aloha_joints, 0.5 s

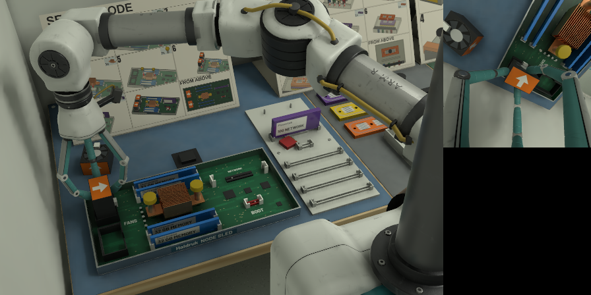R joints 107 -16 -102 52 -71 86 65, 517 271 914, -3 0 -100, -100 -1 3, 38, tips 0 -24 197, 23 14 199, -22 13 199. Torso joints 273. Camera -167 242 1575, 71 -23 -66, -33 -94 -2
[1.870, -0.273, -1.775, 0.909, -1.243, 1.500, 1.140, 0.22, 0.000, -0.024, 0.197, 0.023, 0.014, 0.199, -0.022, 0.013, 0.199, 0.273]

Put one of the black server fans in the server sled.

[1.864, -0.273, -1.778, 0.908, -1.246, 1.495, 1.139, 0.13, 0.000, -0.015, 0.196, 0.000, 0.006, 0.192, 0.000, 0.004, 0.192, 0.273]
